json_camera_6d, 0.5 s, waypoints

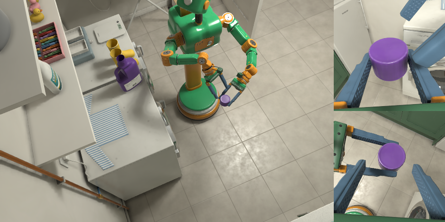R 306 -109 1486, 52 72 46, -71 66 -24, 78. L 333 -59 1521, -64 77 8, -69 -61 40, 56. Camera 2366, -12 -44 -89
{"right": {"position": [0.306, -0.109, 1.486], "rotation": [0.471, 0.204, -0.858, -0.714, 0.660, -0.235], "gripper": 0.078}, "left": {"position": [0.333, -0.059, 1.521], "rotation": [-0.354, -0.195, -0.915, -0.686, -0.610, 0.396], "gripper": 0.056}}

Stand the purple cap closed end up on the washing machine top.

{"right": {"position": [0.305, -0.114, 1.475], "rotation": [0.475, 0.202, -0.857, -0.713, 0.659, -0.240], "gripper": 0.078}, "left": {"position": [0.332, -0.064, 1.510], "rotation": [-0.353, -0.195, -0.915, -0.687, -0.610, 0.395], "gripper": 0.053}}
